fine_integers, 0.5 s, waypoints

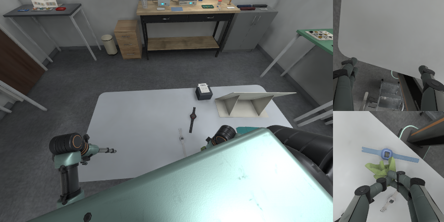R 184 -311 112, -4 8 -100, -40 91 9, 0, tips 0 -1 145, 12 6 145, -12 8 148. L 352 277 183, 0 0 -100, 0 -100 0, 126, tips 0 75 145, 12 -74 147, -12 -74 147. Base. Head -20 57. Camera 116 -22 824, 51 -19 -84, -34 -94 0
18441,-31066,11235,6462,-30533,-1378,0,0,-98,14457,1151,565,14498,-1152,761,14796,35222,27742,18327,31396,-1,-18,12610,0,7515,14544,1152,-7409,14652,-1152,-7409,14652,0,0,0,-3494,10005

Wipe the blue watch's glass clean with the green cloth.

14778,-32902,5126,6202,-29652,-5184,0,0,2976,12144,1152,-1567,13256,-1151,-2211,12998,35275,27524,18377,31405,0,-27,12610,0,7515,14544,1151,-7410,14652,-1152,-7410,14652,3,-10,0,-3498,10005
